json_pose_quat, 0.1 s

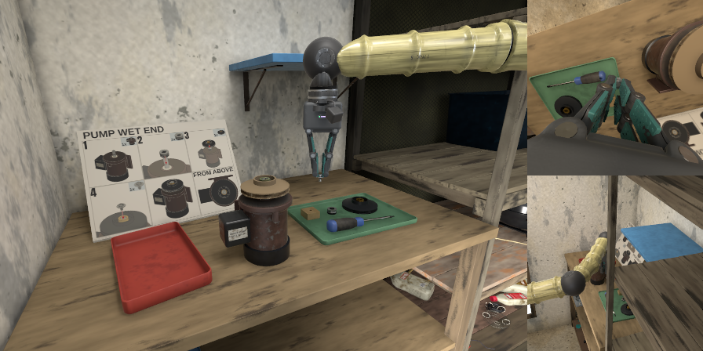R 842 -149 184, 0 0 -100, 68 73 0, 9. Camera 392 316 365, 79 -54 -30, -57 -82 -3
{"arm": {"position": [0.842, -0.149, 0.184], "rotation": [0.002, -0.367, -0.930, -0.001], "gripper": 0.009}}

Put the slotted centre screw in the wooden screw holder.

{"arm": {"position": [0.868, -0.180, 0.151], "rotation": [0.002, -0.470, -0.883, -0.002], "gripper": 0.000}}
